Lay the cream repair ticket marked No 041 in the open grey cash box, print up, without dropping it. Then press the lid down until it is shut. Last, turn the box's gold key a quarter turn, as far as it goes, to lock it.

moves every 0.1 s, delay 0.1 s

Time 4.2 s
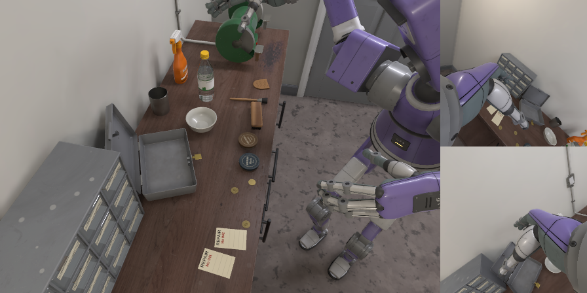C550 R504586418428547448441498581096t515488623i521606624m504606625r487607622e577584490 L555606325447543573580499560096t515512623i521394624m504394625r487393622e633651287

hold
R495504501499499499500t500506501i500494501m500494500r500494500
R487510502497496497500t500511501i500489501m500488500r500488500
R474521503495492494500t500511501i500488501m500488500r500488500
R463533503492489491500t500512500i500488500m500488500r500488500
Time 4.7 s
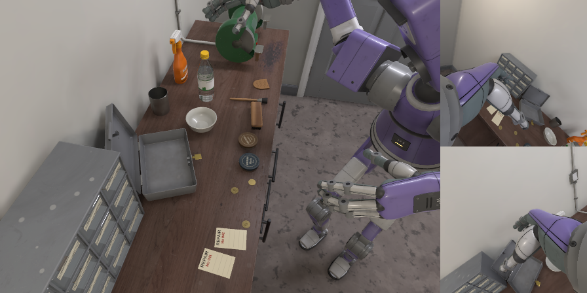C550 R500589418432548444438502578086t515496624i521597626m504598625r488598622e575586491 L555606325447543573580499560096t515512623i521394624m504394625r487393622e633651287

R467545498491487490500t500512500i500489500m500488500r500488500
R482557491491487490500t500512500i500489500m500488500r500488500e474554513
R501559481494488491500t500513500i500489500m500488500r500488500e485541509
R515557474496490492500t500511500i500488500m500488500r500488500e494523505
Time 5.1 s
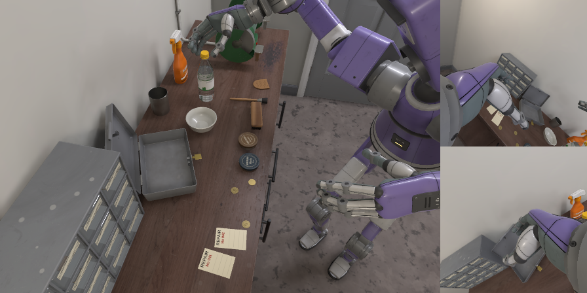C550 R490609415451548428426521564058t515510624i521583626m504584625r488584622e562606497 L554606325447544573580499560096t515512623i521394624m504394625r487393622e633651287

R520555469498491493500t500510500i500488500m500488500r500488500e491516499
R518551465500492493500t500509500i500487500m500488500r500488500e479518492
R510541465502493494500t500509500i500494500m500495500r500495500e464532483
R501530468503495495500t500508500i500494500m500495500r500495500
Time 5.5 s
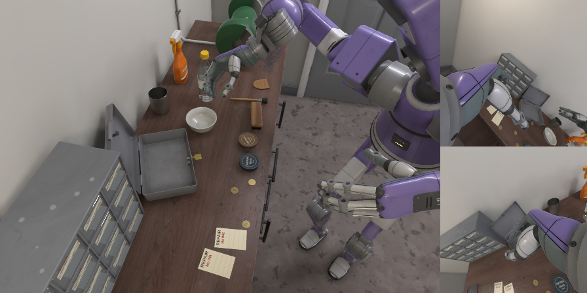C550 R498628404464550421422529555035t515521624i521570626m504571625r488571622e557615496 L555606325447543572580499560096t515512623i521394624m504394625r487393622e633651287

R495521473503496496500t500504499i500496499m500498499r500497500e453567463
R493519474503496497500t501513496i500489497m500493498e465553461
R492519464506494498500t500501500i500498500m500499500e466542451
R488523450510492497500t501508498i500496499m500498500e464537435
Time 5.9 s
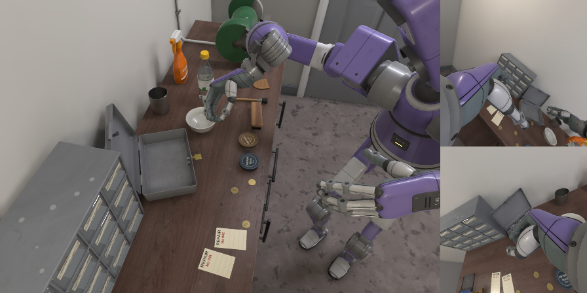C550 R497640390473556422419531550014t515532623i521560624m504564624r488565622e539639483 L555606325447544572580499560096t515512623i521394624m504394625r487393622e633651287

R486525440515491498500t499495502i500505501m500501501e467528427
R486527438518490501500e475516428
R488530440521489504500e483509433
R489534444523489507500i500502501e490505440
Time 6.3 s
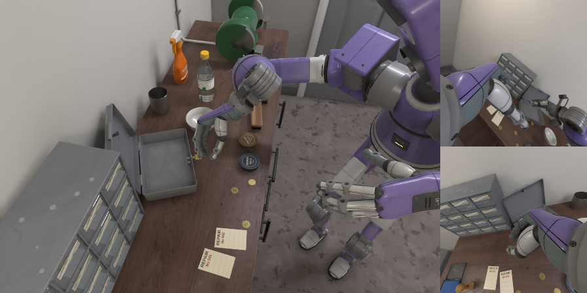C550 R492652366484573434413521544019t515530624i521563625m504564625r488565622e526650454 L555606325447544572580499560096t515512623i521394624m504394625r487393622e633651287

R489538448525488510500e495503446
R491541454525489513500e499504454
R493542461523490516500e503507461
R495543466522491518500e505508466
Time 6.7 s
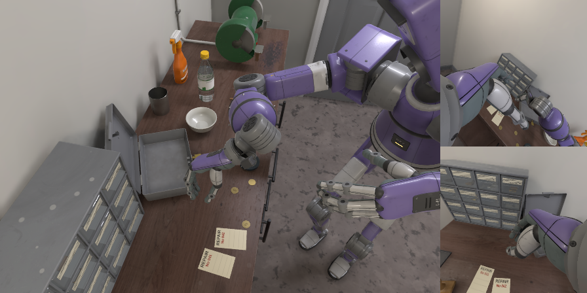C550 R488668346480590461406493532021t515529624i521565626m504564625r488565622e524652430 L555606325447544572580499560096t515512623i521394624m504394625r487393622e633651287

R497542471521492520500e508512468
R499543473521493521500e512518467
R503543475520494522500e514519468
R507540477518495522500e516518469
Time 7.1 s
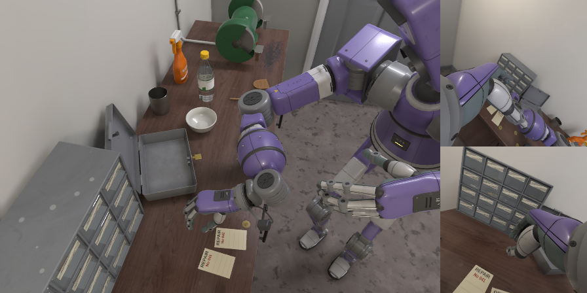C550 R486683336460590483409463517021t515529624i521565626m504564625r488565622e527656415 L555606325447544572580499560096t515512623i521394624m504394625r487393622e633651287

R507532482514496518500e515515475
R506523487510497513500e512510482
R503513494505498508500
hold
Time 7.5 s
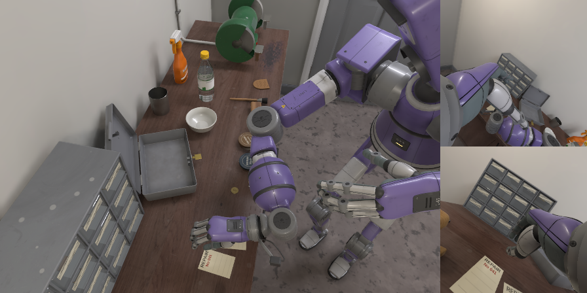C550 R488696328437577499423437500021t515529624i521565626m504564625r488565622e533662404 L555606325447543573580499560096t515512623i521394624m504394625r487393622e633651287

R500502500
hold
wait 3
R500501501
hold
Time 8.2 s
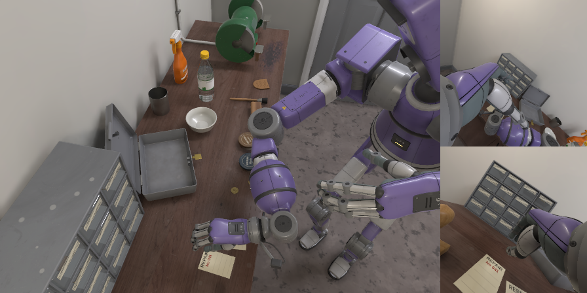C550 R488697328436577499423436499021t515529624i521565626m504564625r488565622e534663403 L555606325447543573580499560096t515512623i521394624m504394625r487393622e633651287

hold
R499501500
R496507500
R492515500
R489521500
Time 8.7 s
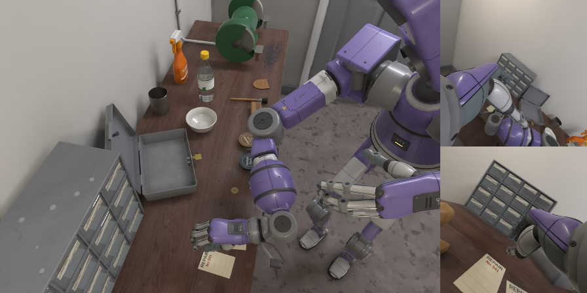C550 R488698328436577499423436499021t515529624i521565626m504564625r488565622e534663403 L555606325447543573580499560096t515512623i521394624m504394625r487393622e633651287

R489522500
R493518499
R498511499
R500505500
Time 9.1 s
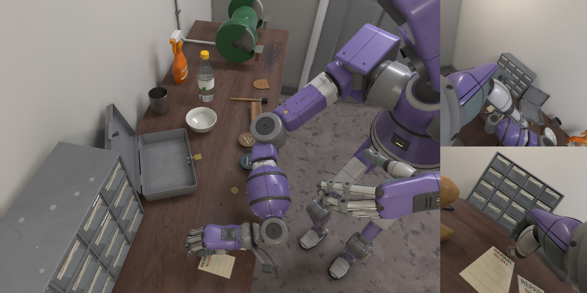C550 R484707328436577499423436499021t515529624i521565626m504564625r488565622e536667402 L555606325447544573580499560096t515512623i521394624m504394625r487393622e633651287

hold
hold
hold
R503501499
R511501497
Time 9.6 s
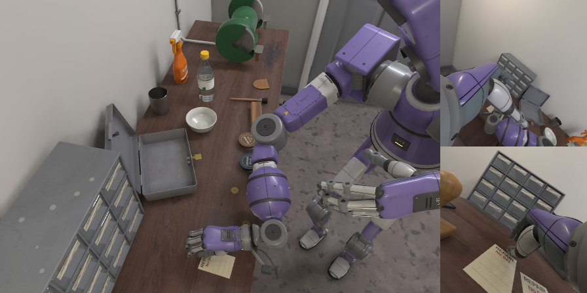C550 R484708328436577499423436499019t515530624i521565626m504564625r488565622e537667402 L555606325447543573580499560096t515512623i521394624m504394625r487393622e633651287

R518501494t500498501
R522500492
R524500491t501496501
R523501492
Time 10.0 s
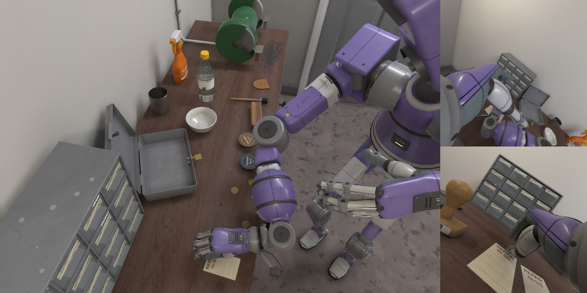C550 R490708326436577499423436499018t515531624i521565626m504564625r488565622e538669400 L555606325447543573580499560096t515512623i521394624m504394625r487393622e633651287

R523501493t501495501
R523501493t500495501
R522501493
R520501493t500494501
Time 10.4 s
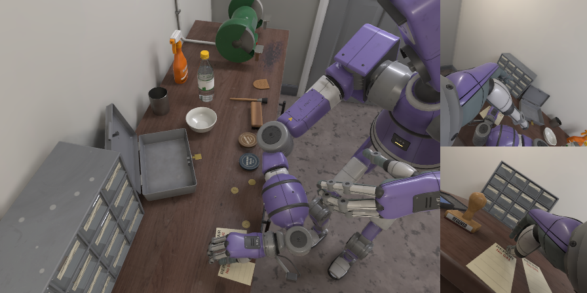C550 R500708323436577499423436499019t516531624i521565626m504564625r488565622e541671397 L555606325447543573580499560096t515512623i521394624m504394625r487393622e633651287

R515501495
R507501497t499494501
Rt499494501
hold
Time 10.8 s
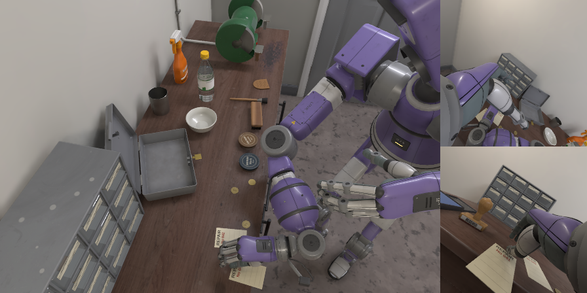C550 R506708321436577499423436499019t515530624i521565626m504564625r488565622e544672395 L555606325447543573580499560096t515512623i521394624m504394625r487393622e633651287

Rt499493501
R500498500
R500495500
R503493499500499501500t500494500
R511493497500498502500t500498500
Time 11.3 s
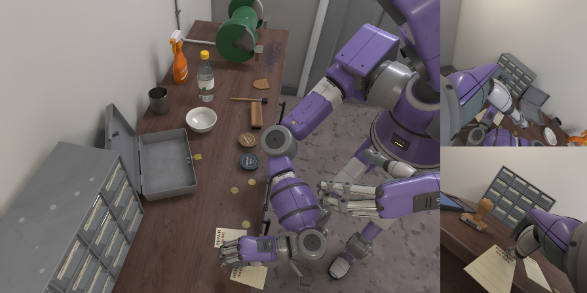C550 R506707320436577499423436499023t514526625i521565626m504564625r488565622e544672395 L555606325447543573580499560096t515512623i521394624m504394625r487393622e633651287

R524493493499495505500t501503499
R536496490498492508500t500505500
R544498488498489511500e510506492
R547499487498488512500t500503500
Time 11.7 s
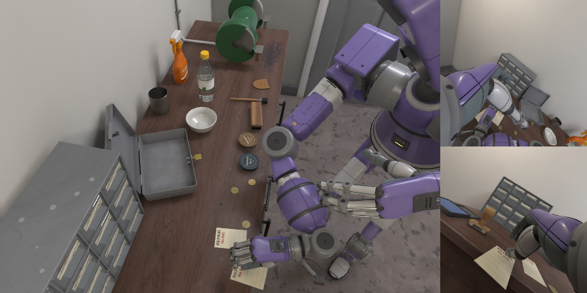C550 R515704318431572493428431495023t515526625i521565626m504564625r488565622e545673394 L555606325447543573580499560096t515512623i521394624m504394625r487393622e633651287

R544501487498488512500e515513494
R535506490497488512500e515518501
R522513495497488512500e511520508
R507520500497488512500e507519515
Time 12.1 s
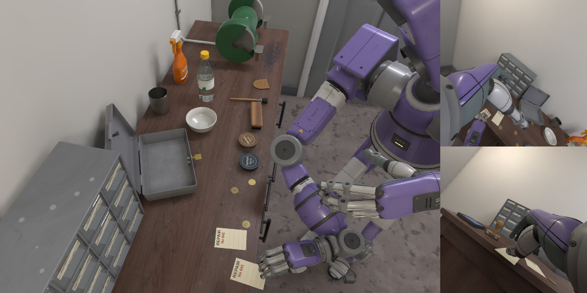C550 R533704312422559478443419486021t515529625i521565626m504564625r488565622e551678391 L555606325447543573580499560096t515512623i521394624m504394625r487393622e633651287

R499522502498489510500e504516517
R497518502499492508500e502511513
R498511501499495505500e501507508
R499505501
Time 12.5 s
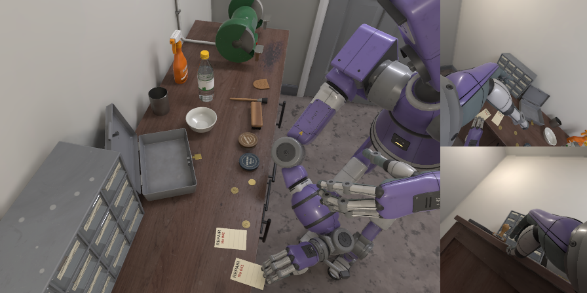C550 R534711312419546464458411482020t515529625i521565626m504564625r488565622e553684397 L555606325447543573580499560096t515512623i521394624m504394625r487393622e633651287

hold
hold
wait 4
R500499499
hold
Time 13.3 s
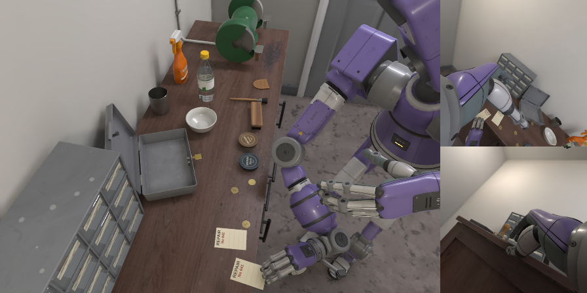C550 R534712312418544463460410481020t515529625i521565626m504564625r488565622e553685398 L555606325447543573580499560096t515512623i521394624m504394625r487393622e633651287

hold
hold
R493501502t500506500i500494500m500495500r500495500
R487501504
R485500505i500494500m500495500r500494500
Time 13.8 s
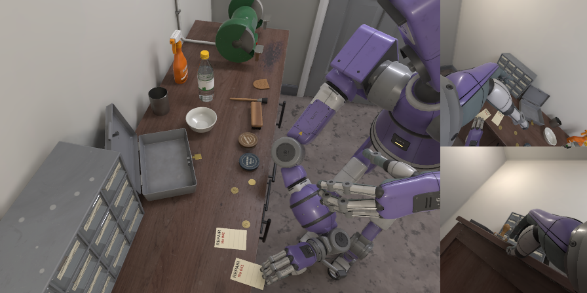C550 R533712312418544463460410481019t515530625i521564626m504564625r488564622e553685398 L555606325447543573580499560096t515512623i521394624m504394625r487393622e633651287

R488500504t500505500i500493500m500495500r500494500
R492500502t500505500i500494500m500495500r500495500
R496501501t500505500i500493500m500495500r500494500
Rt500505500i500495499m500495500r500494500
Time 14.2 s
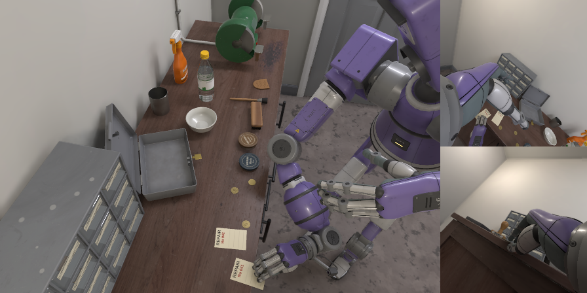C550 R528712314418544463460410481004t515537625i521555626m504557625r488557622e550684401 L555606325447543573580499560096t515512623i521394624m504394625r487393622e633651287

Rt500501500i500497499m500497500
R500500500t500506498i499495498m500499499r500494500
Rt501511496i499493497m500499498r500498499
R500500500500499500500t501514495i499492497m500498498r500497499
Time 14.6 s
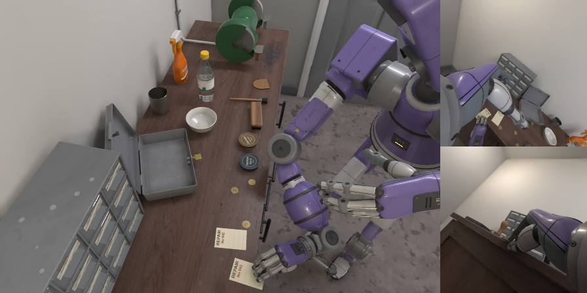C550 R528713314418544463460410481001t515537625i521553626m504554626r487552622e550684401 L555606325447543573580499560096t515512623i521394624m504394625r487393622e633651287

Rr501496498
R500501500500500500500t501511496i500491497r501497499
hold
hold
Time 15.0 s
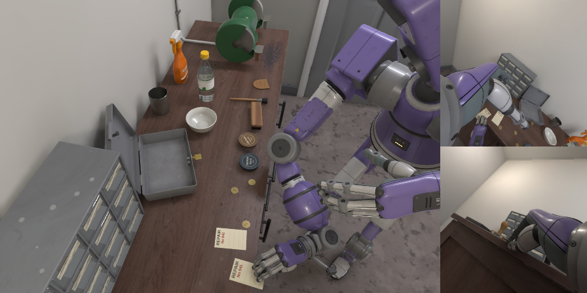C550 R528712314418544462461410481000t515540624i521553626m504554625r487551622e550684401 L555606325447543573580499560096t515512623i521394624m504394625r487393622e633651287

R500499500 L500499500
R500494499e509508510 L500494500e508489496
R500485499e520512518 L501486501e516476494
R499477500499500500500e527509521 L502477501499500501500e518467494
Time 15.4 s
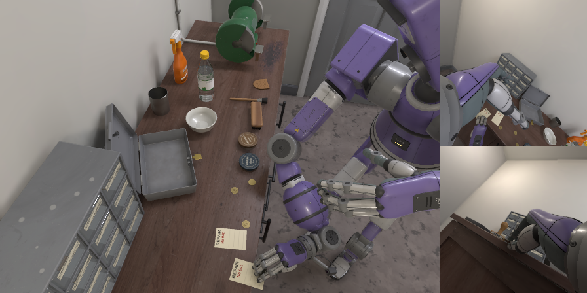C550 R528711313418544462461410481000t515540624i522553626m504553625r488551622e551685402 L555605325447544573580499560096t515512623i521394624m504394625r487393622e634650287

R499471500e529504518 L501471501e515463496
R499472500e529499514 L500472500e512464497
R500477500e526494509 L500476499e510470499
R501481500e526492507 L500480499e510474500
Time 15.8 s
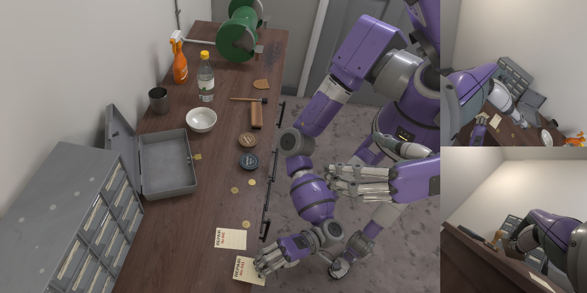C550 R527701313418544462460410482000t515541624i522552626m504553624r488550622e563687410 L555596326446544572580500560096t515512623i521394624m504394625r487393622e640635285

R501487501e527490505 L499487499501500499500e511479501
R501496501501500500500e525494503 L498496499e511487501
R501503501r500497498e515499502
Re506502501
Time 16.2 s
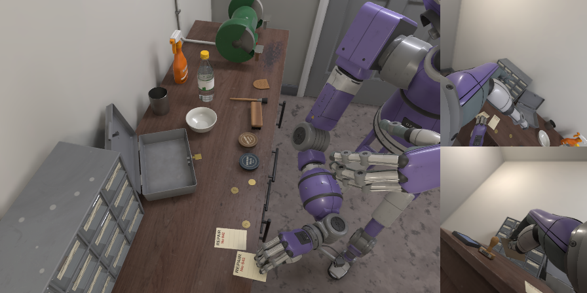C550 R528694314418544462460410482000t515541624i522552626m504553624r488550622e573684411 L555588325447544573580499560096t515512623i521394624m504394625r487393622e645626285

L500500500
hold
R499498500
R496492505499501499500
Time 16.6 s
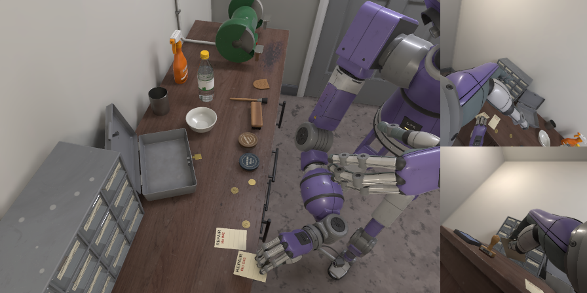C550 R528695314418544463460410481000t515541624i522552626m504552624r487550621e575684412 L555589325447544573580499560096t515512623i521394624m504394625r487393622e645626285

R490485512498502499500
R482474523497504498500
R475465531496506496500
R469464539495507495500
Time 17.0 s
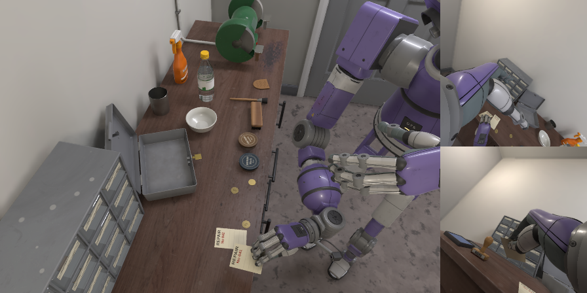C550 R524689319418545464458411484000t515541624i522552626m504552624r487550621e573685416 L555589325447544573580499560096t515512623i521394624m504394625r487393622e645626285

R464469546494508495500e484498530
R460478550493509495500e484497531
R458486552493510494500e487496531
R458492553493511494500e490496530
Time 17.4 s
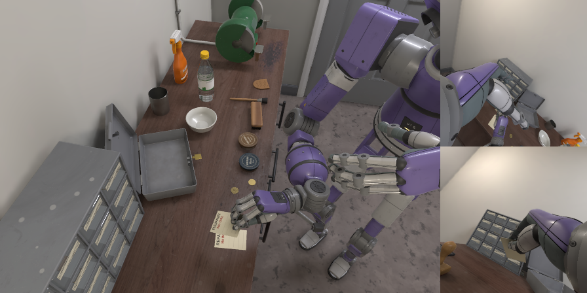C550 R509677337418548469450413497000t515541624i522552626m504552624r487550621e567684428 L555589325447544573580499560096t515512623i521394624m504394625r487393622e645626285

R459494552493510495500e490494529
R459497552494510494500e491493528
R457496554493510494500e491491527
R457498554493510494500e491491526
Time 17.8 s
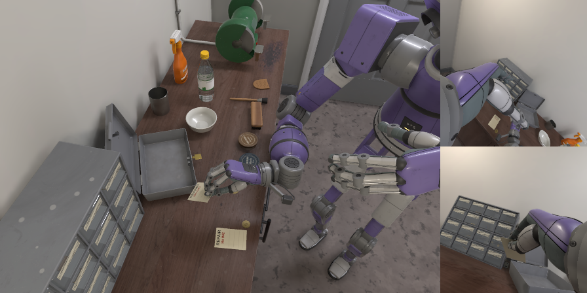C550 R492674359419553475443419513000t515541624i522552626m504552624r487550621e562682441 L555589325447544573580499560096t515512623i521394624m504394625r487393622e645626285

R459499552493510494500e491490523
R459502552494511494500e492490521
R457502553494511494500e492489519
R458505552493510494500e492489517 L500500500
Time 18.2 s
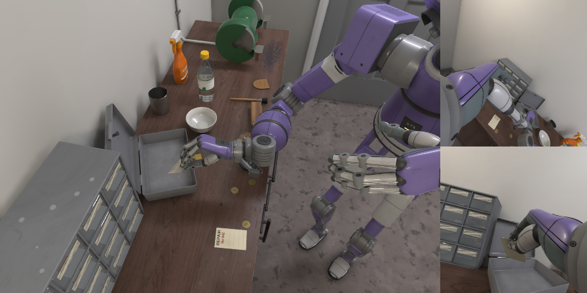C550 R476674379421558480439425527000t515541624i522552626m504552624r487550621e558677452 L555589325447544573580499560096t515512623i521394624m504394625r487393622e645626285

R458505553493510494500e491488516
R459506552494510494500t500509497i498491497e491488513
R462505547494509494500e491489509
R470503537495507496500e492491505
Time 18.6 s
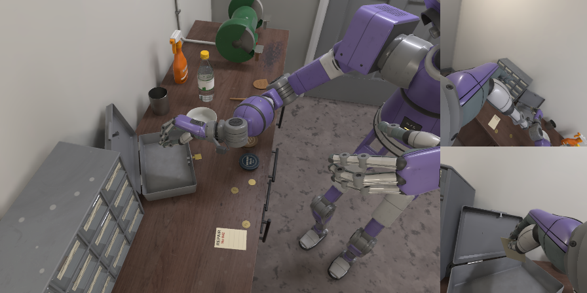C550 R456677404424564487438435544000t515541624i522552626m504552624r487550621e555673458 L555589325447544573580499560096t515512623i521394624m504394625r487393622e645626285

R479502526497505497500e494493503
R490501514
hold
R500500500500501500500
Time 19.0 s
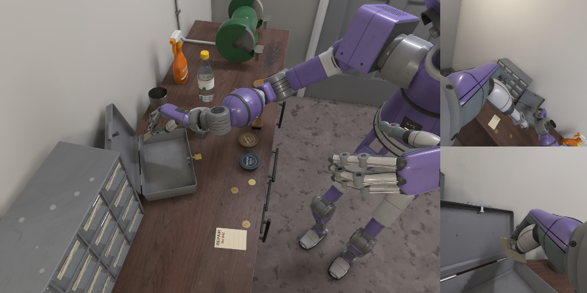C550 R446678416426567489438441552000t515540624i521552626m504552624r487549621e552669460 L555589325447544573580499560096t515512623i521394624m504394625r487393622e645626285

hold
R500500499500500500500
R501501500
R501507500
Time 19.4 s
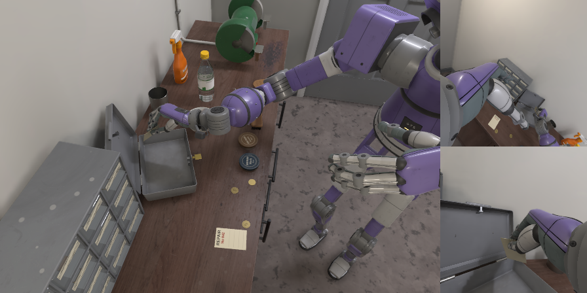C550 R446678416426567489439441553000t515540624i521552626m504552624r487549621e552670460 L555589325447544573580499560096t515512623i521394624m504394625r487393622e645626285

R501514500
R501522500
R501526500
R501528500
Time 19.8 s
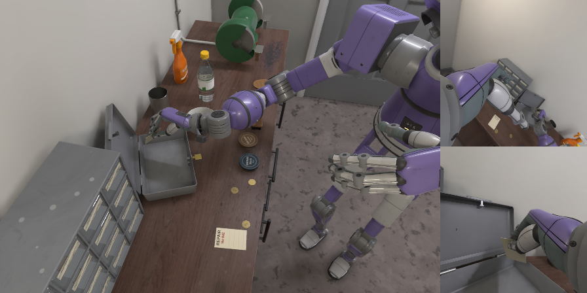C550 R447683416426567489439441552000t515540624i521552626m504552624r487549621e554671459 L555589325447544573580499560096t515512623i521394624m504394625r487393622e645626285

R501526500
R501520500
R501514500e500501499
R500507500i500492496r501499500
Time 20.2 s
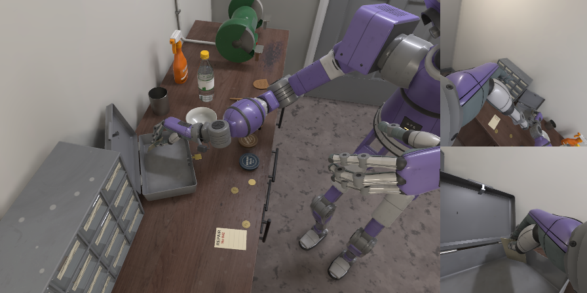C550 R447694416426567489439441552000t515540624i521552626m504552624r487549621e556674456 L555589325447544573580499560096t515512623i521394624m504394625r487393622e645626285

R499502501501500500500
hold
R500500500
Rt500507498i499493498
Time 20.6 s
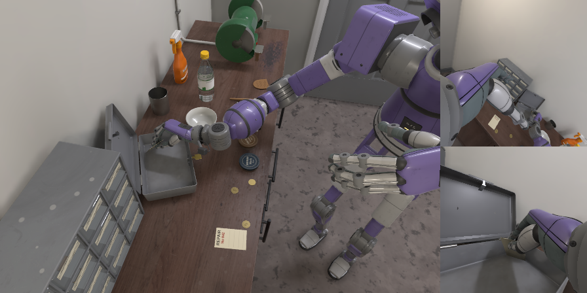C550 R447696416426567490439440552000t515540624i521552625m504552624r488550622e555674457 L555589325447544573580499560096t515512623i521394624m504394625r487393622e645626285

R501501499501499498500t500503499i500497499r500499500
R503502498504497496500t500499500i500500499m500501500r500501500
R504503497508494494500t500499500i500501500
R505504496510492492500t500498500i500502500m500502500r500502500
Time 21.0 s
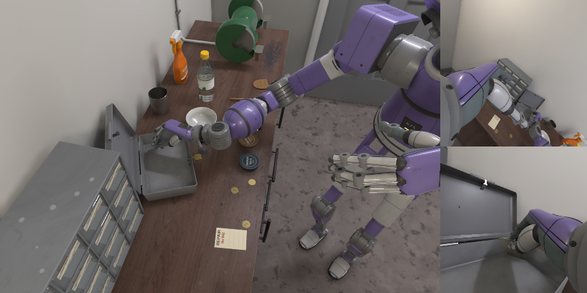C550 R447696416428568490437441551000t515540624i522552626m504552624r488551622e555673457 L555589325447544573580499560096t515512623i521394624m504394625r487393622e645626285

R505505494511491491500t500498500i500502500m500503500r500503500
R504507492512491491500t500495500i500506500m500506501r500506500
R503508491512491491500t500490500i500512500m500511501r500510499
R502510492512491490500r500508499
